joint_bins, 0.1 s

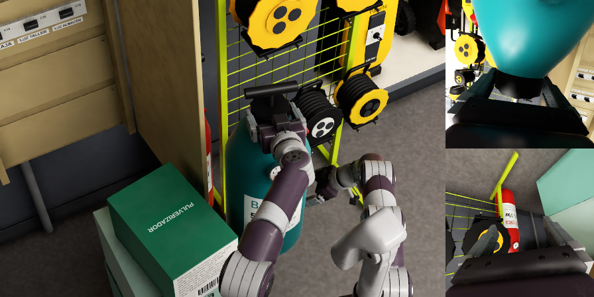R joints 31 82 6 58 -111 -47 48, 596 -337 469, 49 50 -71, -71 71 1, 94. L joints -51 3 -6 102 107 -35 -100, 460 -109 1093, 92 -27 -28, 28 96 1, 92. Torso joints 419. Camera -488 491 2363, 56 -28 -78, -47 -88 -2

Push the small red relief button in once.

128 128 128 128 128 128 128 255 130 132 121 112 154 124 97 222 128
